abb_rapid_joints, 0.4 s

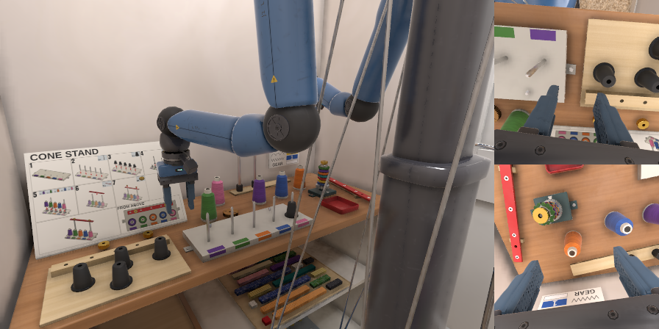R joints 12 14 99 0 -113 -12, 502 -307 257, 0 0 -100, 0 100 0, 94. L joints 22 -15 110 1 -93 -28, 328 309 139, 3 -1 -100, 11 99 -1, 48. Torso joints 831. Base. Camera -324 498 424, 82 -51 -25, -52 -85 0
T_ROB_R: MoveAbsJ [12.2,14.1,98.5,0.0,-112.6,-12.2], vmax, fine, tool0;
T_ROB_R: g_MoveTo 94.0;
T_ROB_L: MoveAbsJ [21.6,-15.2,109.6,1.2,-93.3,-27.8], vmax, fine, tool0;
T_ROB_L: g_MoveTo 47.6;
Set_torso [830.6];
Set_base [0.0,0.0,0.0];

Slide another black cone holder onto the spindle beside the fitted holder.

T_ROB_R: MoveAbsJ [12.3,14.1,98.5,0.0,-112.6,-12.3], vmax, fine, tool0;
T_ROB_L: MoveAbsJ [31.0,-9.3,95.8,0.1,-86.7,-30.8], vmax, fine, tool0;
Set_base [0.0,0.1,0.0];
